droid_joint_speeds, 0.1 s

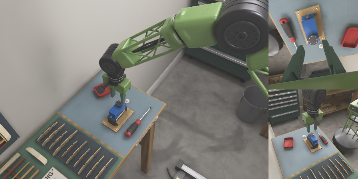R joints 2 40 92 0 47 -79, 912 -27 1000, 0 0 -100, 97 -23 0, 44. Torso joints 641. Base. Camera 599 541 1886, 24 -57 -79, -93 -37 -1

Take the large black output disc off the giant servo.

[0.00, 0.10, 0.09, 0.00, -0.20, 0.00, 0.59, 0.002, 0.000, 0.000, 0.00]
